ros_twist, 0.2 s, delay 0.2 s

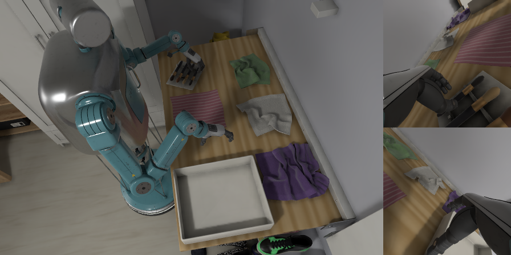R 420 -210 953, 0 0 -100, 100 0 0, 96, tips 15 -12 123, 21 106 124, 4 106 125. L 428 340 836, 0 0 -100, -83 55 0, 27, tips 16 -26 125, 21 -68 125, 4 -67 125. Base. Camera 318 -748 1915, 1 55 -84, 98 -18 -11

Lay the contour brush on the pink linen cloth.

right_twist: {linear: {x: 0.000, y: 0.000, z: 0.000}, angular: {x: 0.00, y: 0.00, z: 0.00}}
right_gripper: {position: 0.096}
right_thumb: {thumb_x: 0.000, thumb_y: 0.000, thumb_z: 0.000}
right_index: {index_x: 0.000, index_y: 0.000, index_z: 0.000}
right_middle: {middle_x: 0.000, middle_y: 0.000, middle_z: 0.000}
left_twist: {linear: {x: 0.000, y: 0.000, z: -0.031}, angular: {x: 0.00, y: 0.00, z: 0.00}}
left_gripper: {position: 0.026}
left_thumb: {thumb_x: 0.000, thumb_y: 0.000, thumb_z: 0.000}
left_index: {index_x: 0.000, index_y: 0.000, index_z: 0.000}
left_middle: {middle_x: 0.000, middle_y: 0.000, middle_z: 0.000}
cmd_vel: {linear: {x: 0.000, y: 0.000}, angular: {z: 0.00}}
